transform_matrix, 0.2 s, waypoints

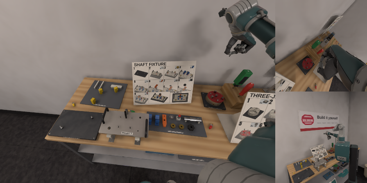R 461 -666 367, 1 0 -100, -20 -98 0, 0, tips 16 35 107, 19 54 108, 7 45 63, -10 43 56, -22 42 51. Base. Head -20 47. Camera 127 -35 664, 64 -23 -73, -34 -94 0
matrix: 0.981 -0.195 0.010 0.461 -0.195 -0.981 -0.003 -0.666 0.010 0.001 -1.000 0.367; gripper: 0.000; thumb: 0.016 0.035 0.107; index: 0.019 0.054 0.108; middle: 0.007 0.045 0.063; ring: -0.010 0.043 0.056; little: -0.022 0.042 0.051
base: 0.000 0.000 0.000
head: -0.349 0.820

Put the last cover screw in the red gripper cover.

matrix: 0.981 -0.195 0.003 0.461 -0.195 -0.981 0.001 -0.666 0.003 -0.001 -1.000 0.367; gripper: 0.001; thumb: 0.017 0.041 0.104; index: 0.020 0.047 0.104; ring: -0.010 0.041 0.057; little: -0.021 0.042 0.050
base: -0.037 -0.078 0.000
